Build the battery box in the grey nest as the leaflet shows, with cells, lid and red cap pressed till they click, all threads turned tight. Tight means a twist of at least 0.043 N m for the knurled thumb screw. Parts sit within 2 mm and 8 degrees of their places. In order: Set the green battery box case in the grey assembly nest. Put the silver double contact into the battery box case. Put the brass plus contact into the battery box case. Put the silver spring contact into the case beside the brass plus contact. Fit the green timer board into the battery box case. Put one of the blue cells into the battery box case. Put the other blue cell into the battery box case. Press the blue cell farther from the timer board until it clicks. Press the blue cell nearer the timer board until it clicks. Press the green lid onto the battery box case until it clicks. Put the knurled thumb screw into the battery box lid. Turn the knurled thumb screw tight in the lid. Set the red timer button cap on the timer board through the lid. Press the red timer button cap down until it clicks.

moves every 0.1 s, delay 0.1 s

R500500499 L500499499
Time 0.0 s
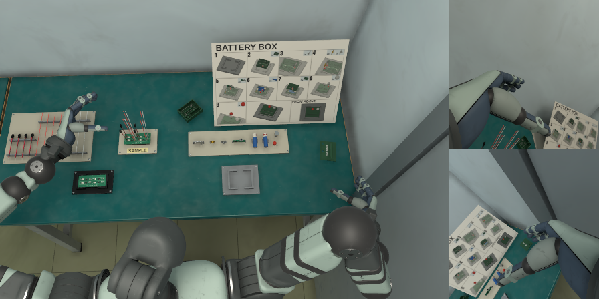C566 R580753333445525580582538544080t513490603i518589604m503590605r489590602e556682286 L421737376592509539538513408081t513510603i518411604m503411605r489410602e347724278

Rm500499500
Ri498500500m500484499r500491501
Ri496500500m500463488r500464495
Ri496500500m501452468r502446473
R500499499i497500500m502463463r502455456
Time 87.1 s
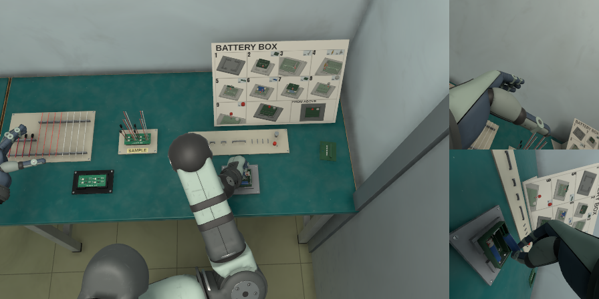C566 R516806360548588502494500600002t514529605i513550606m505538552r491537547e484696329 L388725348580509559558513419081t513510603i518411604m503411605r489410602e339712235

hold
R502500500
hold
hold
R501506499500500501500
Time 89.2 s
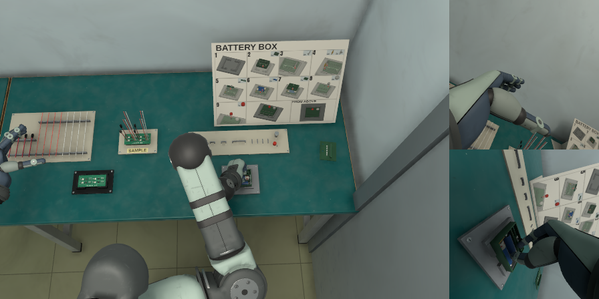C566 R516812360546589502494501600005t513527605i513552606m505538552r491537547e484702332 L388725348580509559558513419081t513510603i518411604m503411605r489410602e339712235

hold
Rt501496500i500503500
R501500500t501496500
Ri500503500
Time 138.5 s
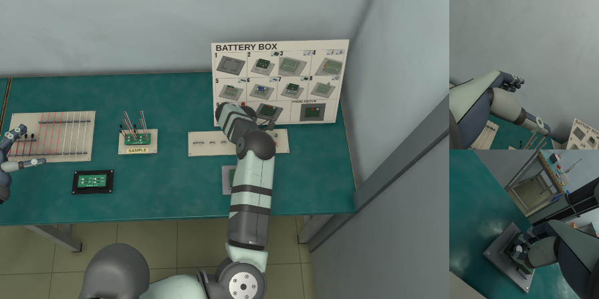C566 R519810365499600500486500401008t514528604i520549605m505549605r491536547e528722341 L388725348580509559558513419081t513510603i518411604m503411605r489410602e339712235

R500500498500531500500t499509497
R500500498500517500500t500508498m500497499
R500499498500506500500t500506498i500499499m500498499
R499500498t501507498i500498500
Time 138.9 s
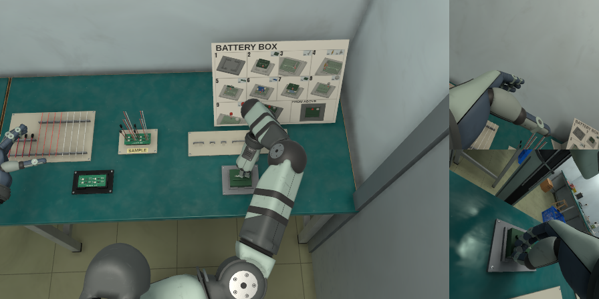C566 R519810364499600500449500414008t512528604i520548605m505549605r491536547e539725338 L389724348580509559558513419081t513510603i518411604m503411605r489410602e339712235

Rt501508498m500497499
Rt501509498
Rt501507498
Rt500502500i500500499m500499500
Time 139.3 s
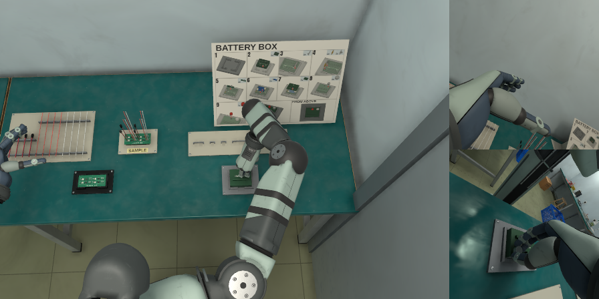C566 R519810364499600500448500414008t512527604i520548605m505549605r491536547e539725338 L388725348580509559558513419081t513510603i518411604m503411605r489410602e339712235

Rt500499500i500501500m500501500
hold
Rt500499499i500502500m500502499
Ri500502500m500502500
Rt500499500
hold
R500498499
R500495499
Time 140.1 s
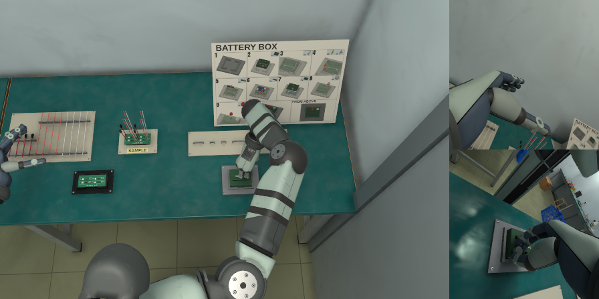C566 R519810364499600500449500414014t512524604i520551605m505551605r491536547e539725338 L388725348580509559558513419081t513510603i518411604m503411605r489410602e339712235

R501494500500497500500t500499500i500503500m500503500r500499504
R501495500500488500500i500504500m500504500
R500497499501476500500r500499504e467487509
R499498499501462500500t501499500r501499504
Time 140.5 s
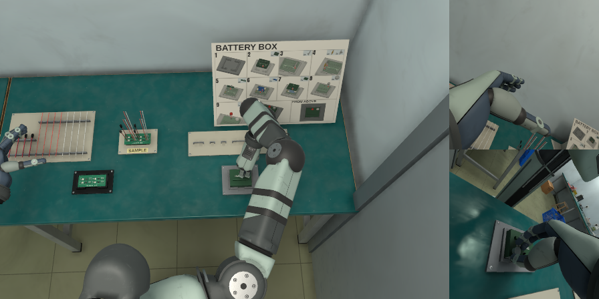C566 R520809365499600500460500408018t512524604i520554605m505554605r491535550e532721340 L389724348580509559558513419081t513510603i518411604m503411605r489410602e339712235

R499498500501451500500i500501500r501499504
R499499500501447499500
R500498499501447499500r500499502
R500499498500447500500
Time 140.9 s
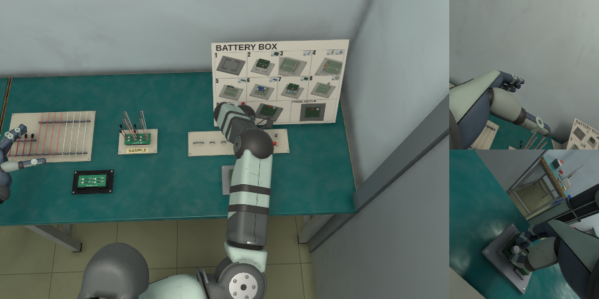C566 R519809365499600501531501405019t513523604i520555605m505555605r492534554e513714342 L388725348580509559558513419081t513510603i518411604m503411605r489410602e339712235

R500499498500447500500e471478492
R500500499501447499500
R500499499501447499500
R501499499501447500500
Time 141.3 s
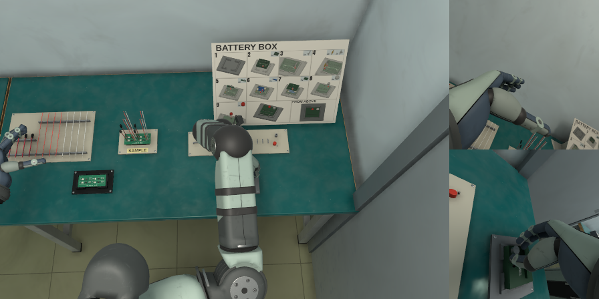C566 R519808364499600500594501466019t513523604i520555605m505555605r492533555e503704338 L388725348580509559558513419081t513510603i518411604m503411605r489410602e339712235

R501500499501448500500
R501500499501448500500
R501499499500447500500
R501499499501447499500
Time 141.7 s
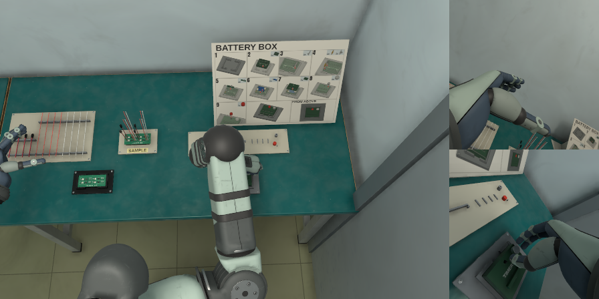C566 R519808364499600500594501534019t513523604i520555605m505555605r492533555e502696333 L388725348580509559558513419081t513510603i518411604m503411605r489410602e339712235

R501500499501449500500e530492498
R501500499501455500500
R502500500501461500500
R502500500500464500500e555497490
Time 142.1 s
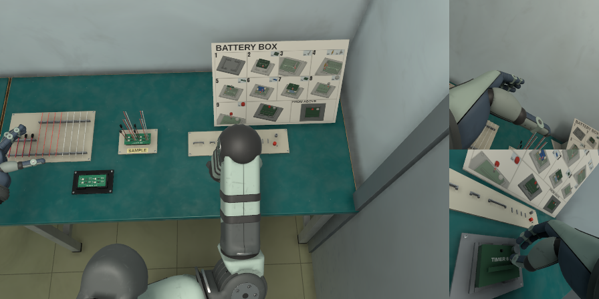C566 R519808363499600500549501587019t513523604i520555605m505555605r492533555e517692332 L388725348580509559558513419081t513510603i518411604m503411605r489410602e339712235

R502500499500465500500
R501500499500465500500
R501500499501464500500
R500500500501460500500
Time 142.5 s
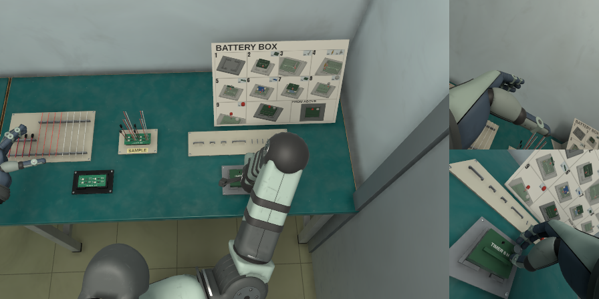C566 R519808364499600500499500600019t513523604i520555605m505555605r492533555e540693325 L388725348580509559558513419081t513510603i518411604m503411605r489410602e339712235

R500500500501456500500
R500499500501452500500
R500499499501449500500
R500499499501447499500
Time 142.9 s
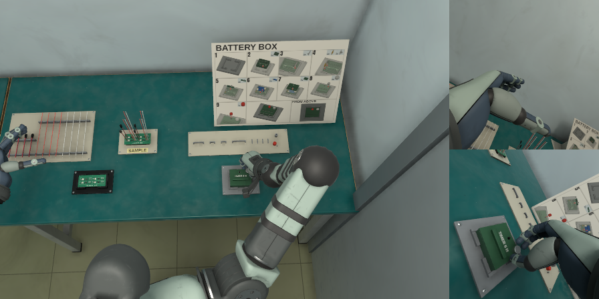C566 R520808364499600500430499571019t513523604i520555605m505555605r492533555e549698322 L388725348580509559558513419081t513510603i518411604m503411605r489410602e339712235

R501500499500447499500
R500500499500446500500
R500499499500446500500
R500499499500446500500
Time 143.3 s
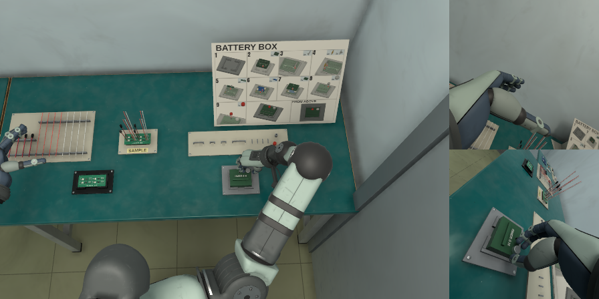C566 R520808365499600501400499499019t513523604i520555605m505555605r492533555e543704330 L388725348580509559558513419081t513510603i518411604m503411605r489410602e339712235

R499499499500447500500
R499499498500454500500
R499499498500465499500
R500499498500479499500
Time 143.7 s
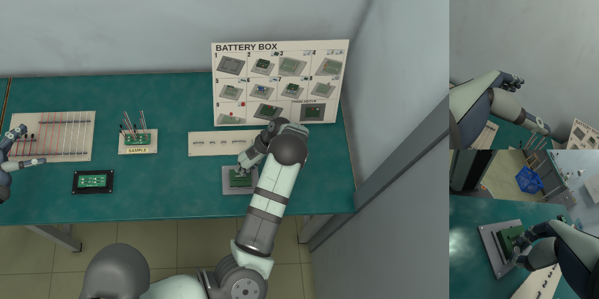C566 R519808364499600500423499436019t513523604i520555605m505555605r492533555e532711337 L388725348580509559558513419081t513510603i518411604m503411605r489410602e339712235

R500499498500491500500
hold
hold
hold
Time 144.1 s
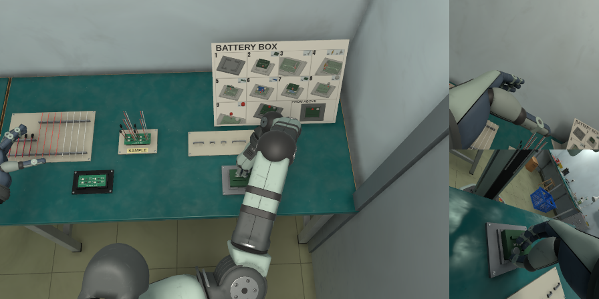C566 R519808364499600500429499430019t513523604i520555605m505555605r492533555e530711338 L388725348580509559558513419081t513510603i518411604m503411605r489410602e339712235

R501502500
R501503501500501500500
R501503500
R500503499
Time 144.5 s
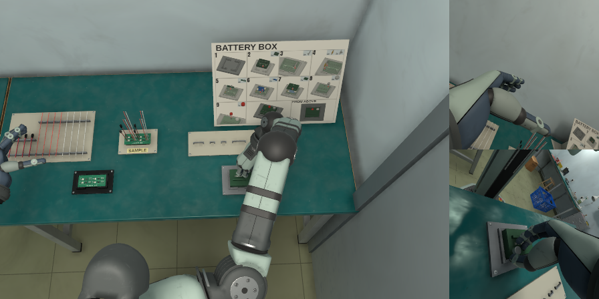C566 R520810365499600500428499430019t513523604i520555605m505555605r492533555e531712338 L388725348580509559558513419081t513510603i518411604m503411605r489410602e339712235

hold
hold
Rt500502500m500499500
Rt500505500i500496500m500496500
hold
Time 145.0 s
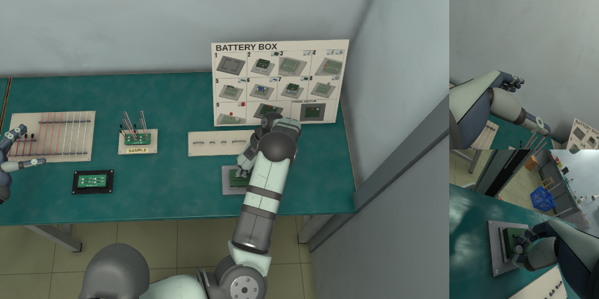C566 R520810365499600500428499431015t513526604i520554605m505553605r492533555e531713338 L388725348580509559558513419081t513510603i518411604m503411605r489410602e339712235

Rt500505500m500496500
Rt500504500i500496500m500496500
Rt500504500i500496500m500495500
Rt500499500m500501500
Rt500504499i499500500m500499499
Rt500509497i499499499m500497498r500501499
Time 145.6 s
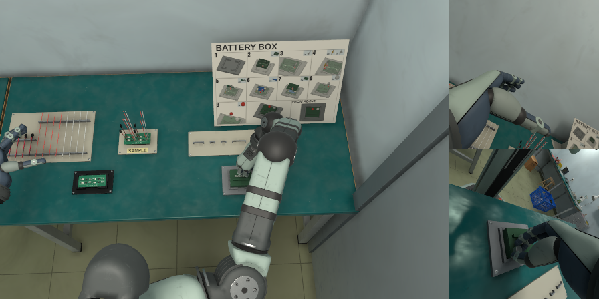C566 R520810365499600500428499431009t513529605i520550605m505551605r492534555e531713338 L388725348580509559558513419081t513510603i518411604m503411605r489410602e339712235

Rt501511497i499498499m500495498r500500497
R500499499500502500500t501507498m500496499
R500499498500511500500r500500498
R500499497500523500500r500500498
R500500497500537500500t500507498i499497499r500500498e525487486
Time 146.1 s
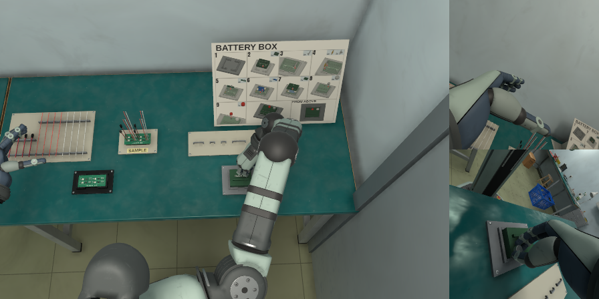C566 R520810365499600500420499439008t513529605i520550605m506551605r492534552e534711337 L388725348580509559558513419081t513510603i518411604m503411605r489410602e339712235

R500500498500548500500t500508497r500500498
R500500497500553501500t501509497i499497499m499496498r500500498
R500500498500554501500t501510497i499496499m499495498r500500498
R499500498500553500500t502510497r500501498
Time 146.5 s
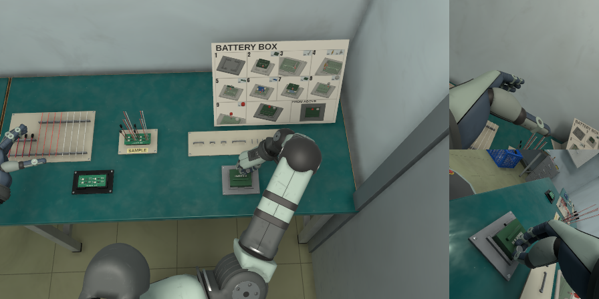C566 R520810364498600501401498516008t512529604i520550605m505550605r492534550e546704328 L389724348580509559558513419081t513510603i518411604m503411605r489410602e339712235

R499500498499553500500m500495498
R500500498499553500500r500501499
R500500498500553500500
R500500498500551500500
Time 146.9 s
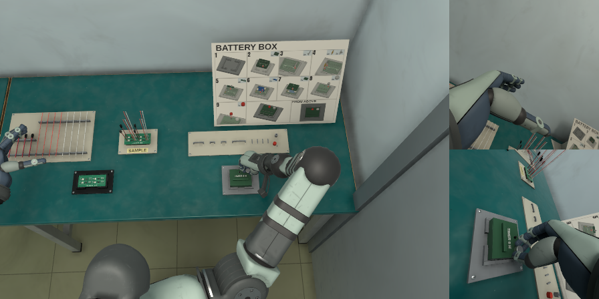C566 R519810364499600500435499576008t512530604i519550605m505550605r492535548e550698322 L388725348580509559558513419081t513510603i518411604m503411605r489410602e339712235

R499500498500549500500r500501499e483493507
R499500498499543500500e475494512
R500499499499537500500
R500499499500534499500
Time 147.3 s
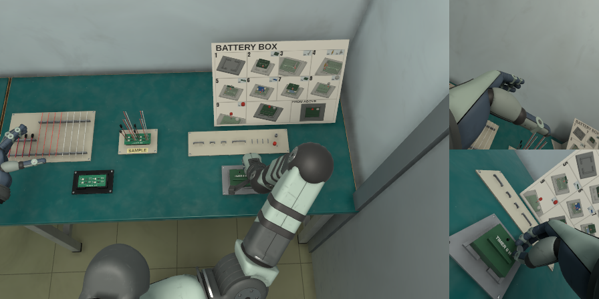C566 R519810364498600500505500600008t513530604i520550605m505551605r492536547e540695327 L388725348580509559558513419081t513510603i518411604m503411605r489410602e339712235

R499500499500534499500
R499499500500535500500
R499499500500536500500
R500499500500541500500
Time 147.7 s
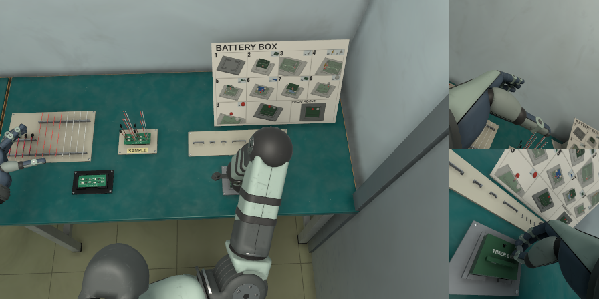C566 R519810364499600500547500588008t513530604i520550605m505551605r492536547e517696334 L388725348580509559558513419081t513510603i518411604m503411605r489410602e339712235

R500500500500548500500
R500500500500553501500
R500500500500554501500
R500499500500554501500
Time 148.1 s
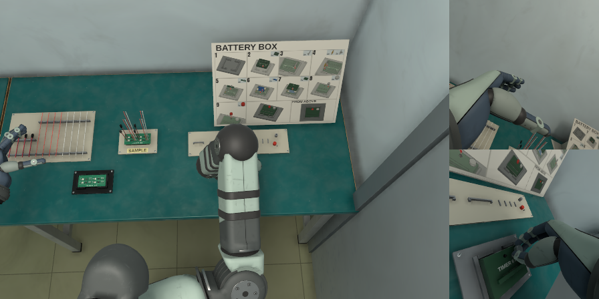C566 R519810364499600501597501525008t513530604i520550605m505551605r492536547e506701337 L388725348580509559558513419081t513510603i518411604m503411605r489410602e339712235

R500499499499554501500
R501500499499553501500
R501500499499553500500t500508498
R501500499499553500500
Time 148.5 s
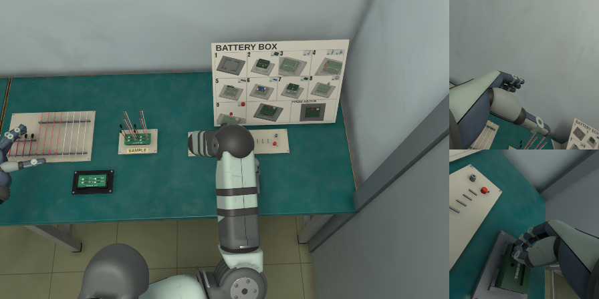C566 R519810364499600501590501456008t513530604i520550605m505551605r492536547e508709340 L388725348580509559558513419081t513510603i518411604m503411605r489410602e339712235

R500500499500553501500
R500500499500553501500t500507498
R501500498500552501500t500505498i500496498m500496498
R501500498500553501500t500507498
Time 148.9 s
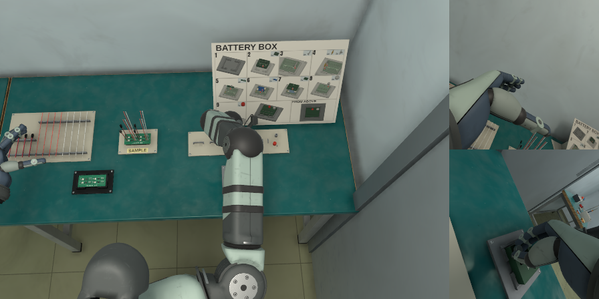C566 R519810365500600501521501402008t513529605i520550605m505550605r492536547e517719343 L388725348580509559558513419081t513510603i518411604m503411605r489410602e339712235

R500500497499553501500t500506498i500497499m500497499e544511495
R500500497499546501500t500507498r500500501
R500500497500535501500
R500500497500521500500t500509497
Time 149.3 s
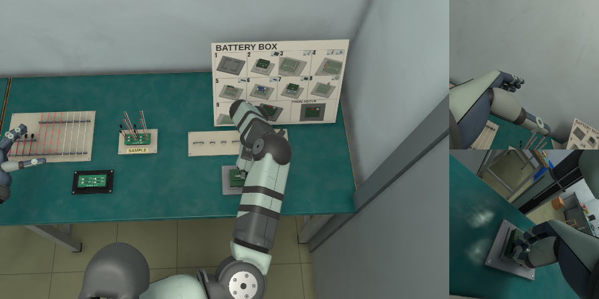C566 R519810365499600501455500411008t512528605i520549605m505550605r492536548e536723339 L389725348580509559558513419081t513510603i518411604m503411605r489410602e339712235

R499500497500508500500t501510497m500497499
R499500498t501511497i499497499m500496498r500500499
hold
R499500498500499500500t501510497
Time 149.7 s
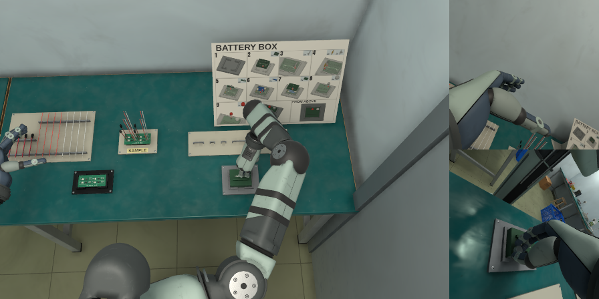C566 R519810365499600501448500415008t512529605i520549605m505550605r492536548e539724338 L388725348580509559558513419081t513510603i518411604m503411605r489410602e339712235

Rt501505499i500499500m500498500
Rt500499500i501500500m500500501r500500501
Ri500501500m500501500
Rt500499500
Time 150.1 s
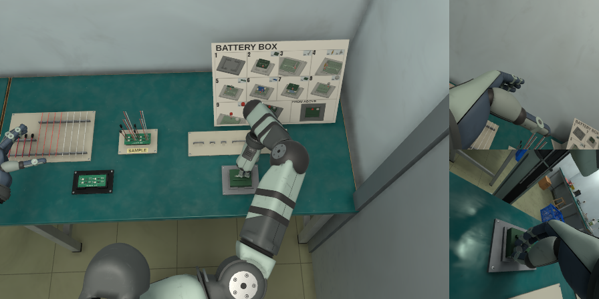C566 R519810365498600501448500415010t512527605i521549605m505550606r492536548e539724338 L388725348580509559558513419081t513510603i518411604m503411605r489410602e339712235

R500500498i500502500m500502500
Rt500499500i500502500m500503500
Rt500499499
Rt500499499
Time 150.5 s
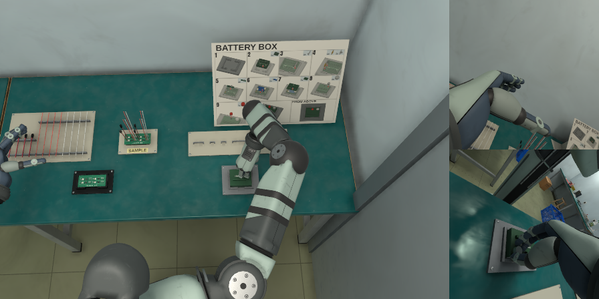C566 R519810364499600501448500414013t512525605i520551605m505552605r492536548e539724338 L388725348580509559558513419081t513510603i518411604m503411605r489410602e339712235

hold
hold
R500497499
R500494499i500501500m500501500
R501494499500493500500t500498500i500503500m500502500r500499503
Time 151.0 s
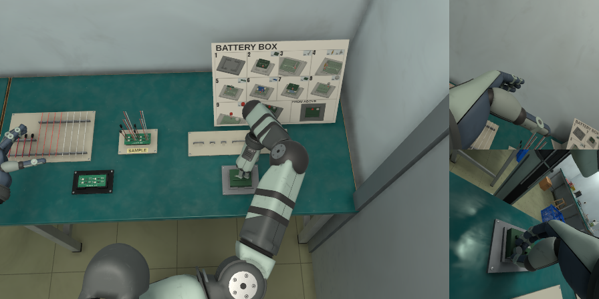C566 R519809364499600501449500414015t512525604i520552605m505553605r492536548e539723338 L388725348580509559558513419081t513510603i518411604m503411605r489410602e339712235

R501496499500482500500r500499504
R499497500501469499500i500503500m500502500r500499505
R499498501501456499500t501500500r500499504
R499498500501449499500r500499503
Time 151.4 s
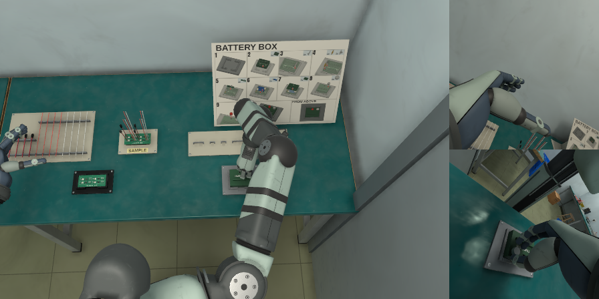C566 R519809365499600501490501400020t512523604i520555605m505555605r492534553e524719342 L388725348580509559558513419081t513510603i518411604m503411605r489410602e339712235

R499498499501447500500r500499502
R500499498500447500500
R501499499500447499500r500500501
R500499499501447499500
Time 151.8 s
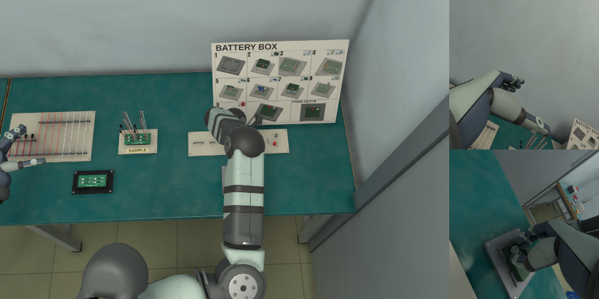C566 R519808364499600500565501424020t513523604i520556605m505556605r492534555e509711341 L388725348580509559558513419081t513510603i518411604m503411605r489410602e339712235

R500500499501447500500
R500500498501447500500
R500499498501447499500
R501499499501447499500
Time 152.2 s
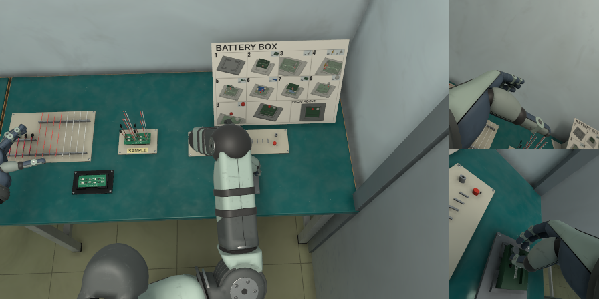C566 R519808364499600501600501494020t513523604i520556605m505556605r492534555e503701336 L388725348580509559558513419081t513510603i518411604m503411605r489410602e339712235

R501500500500447500500
R500500500500447500500
R501500499501447500500
R501500499501452500500
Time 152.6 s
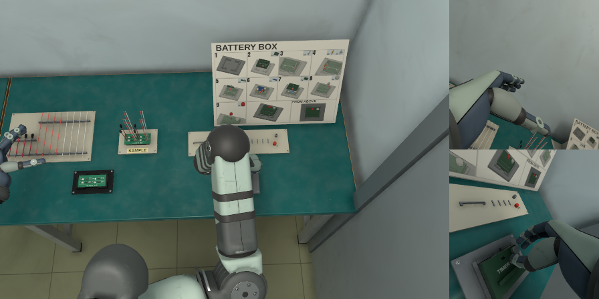C566 R519808364499600500580501560020t513523604i520556605m505556605r492534555e507695333 L388725348580509559558513419081t513510603i518411604m503411605r489410602e339712235

R502499499501459500500e530492495
R502500500501463500500
R501500499500465500500
R501500499500466500500
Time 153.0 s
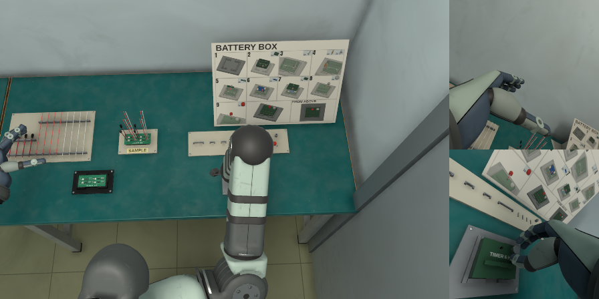C566 R519808364499600500531500595020t513523604i520556605m505556605r492534555e524692330 L388725348580509559558513419081t513510603i518411604m503411605r489410602e339712235

R501500499500465500500
R501500500501463500500
R500499500501459500500
R500499499501455500500
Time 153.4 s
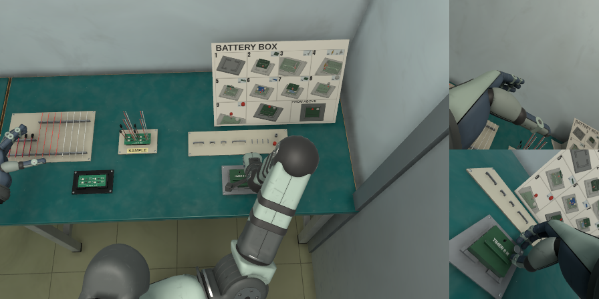C566 R520808364499600500471500596020t513523604i520556605m505556605r492534555e543694324 L389725348580509559558513419081t513510603i518411604m503411605r489410602e339712235

R500500500501451500500e518511496
R500500500501448500500
R501499499501447499500
R501499499500446499500
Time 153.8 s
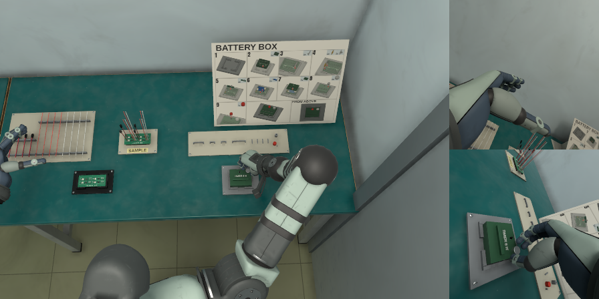C566 R520808364499600501419498558020t513523604i520556605m505556605r492534555e547699325 L388725348580509559558513419081t513510603i518411604m503411605r489410602e339712235

R500499499500446500500
R499499499500447500500
R499499499500447499500
R499499498500449499500
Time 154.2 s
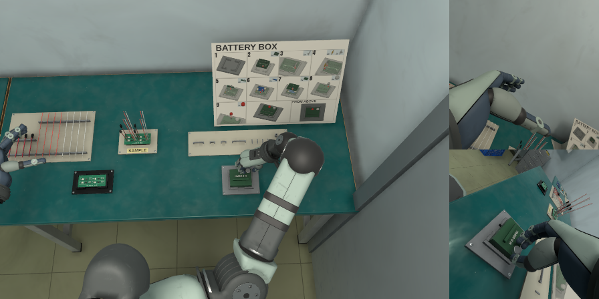C566 R520808365499600501404499472020t513523604i520556605m505556605r492534555e539706333 L389725348580509559558513419081t513510603i518411604m503411605r489410602e339712235

R499499498500458500500
R499499498500470500500
R500499498500484500500
hold
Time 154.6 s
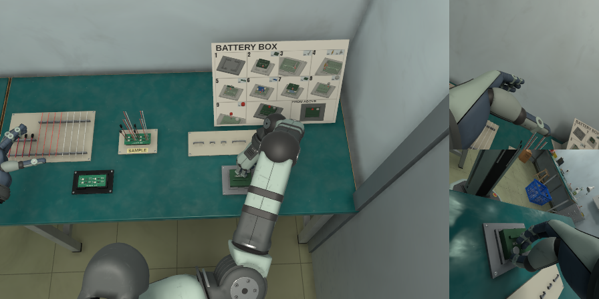C566 R519808364499600501428500431020t513523604i520556605m505556605r492534555e530711338 L388725348580509559558513419081t513510603i518411604m503411605r489410602e339712235

hold
R501500499500500500500
hold
hold
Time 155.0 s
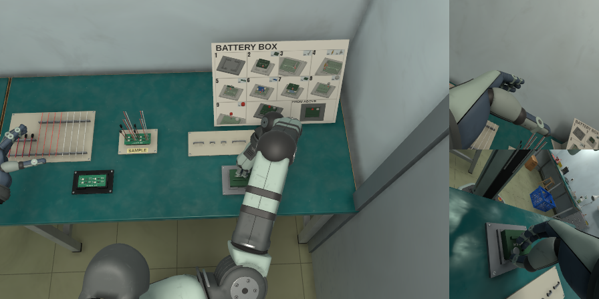C566 R520808364498600501428499430020t513523604i520556605m505556605r492534555e530711338 L388725348580509559558513419081t513510603i518411604m503411605r489410602e339712235

R500502500
R500504500
R501504500
R500503500
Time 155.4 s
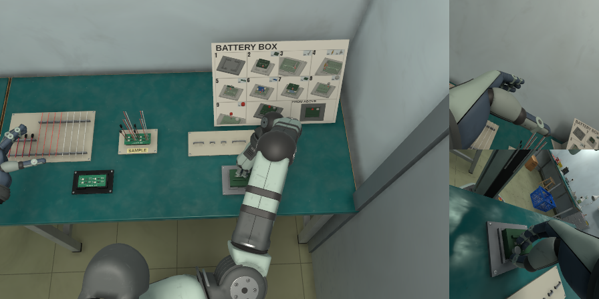C566 R520810365499600501428499430020t513523604i520556605m505556605r492534555e531713339 L388725348580509559558513419081t513510603i518411604m503411605r489410602e339712235

R500501499
hold
Rm500498500
Rt500504500i500496500m500495500
hold
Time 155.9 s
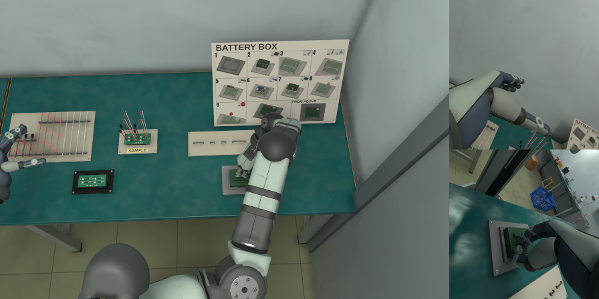C566 R520810365498600501428499430019t513523604i520555605m505555605r492534555e531713339 L388725348580509559558513419081t513510603i518411604m503411605r489410602e339712235

Rm500495500
Rt500503500i500496500m500495500
Rt500503500i500496500m500497500
Rt500503500m500500499
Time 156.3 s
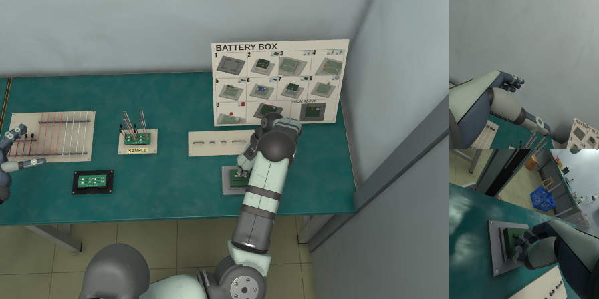C566 R520810365498600501428499430010t513528605i521550605m505551606r492534555e531713339 L388725348580509559558513419081t513510603i518411604m503411605r489410602e339712235

Rt499500500i499500500m500498499
Rt500504498i499499499m500496498r500500499
Rt501508498i499497499m500494498r500500497
R500500499500501500500t501506498
R500500498500511500500
R500499497500523500500r500500498
